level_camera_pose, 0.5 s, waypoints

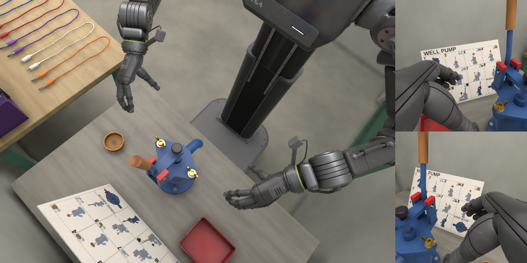R -86 625 351, 42 79 -45, -65 -8 -75, 81, tips 13 -10 103, 18 89 104, 3 90 105, -11 90 102, -24 88 86. L 163 627 132, -51 78 36, 66 8 75, 81, tips 13 10 103, 18 -89 104, 3 -90 105, -11 -90 102, -24 -88 86. Base. Camera 962, 9 92 38, 100 -9 0
R478656338542579455435492425081t500500500i500500500m500500500r500500500l500500500 L541657283449578536566508575081t500500500i500500500m500500500r500500500l500500500 B500500500

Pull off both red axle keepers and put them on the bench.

R478656339542579455435491425081 L540656284449578536565508575081 B509517484
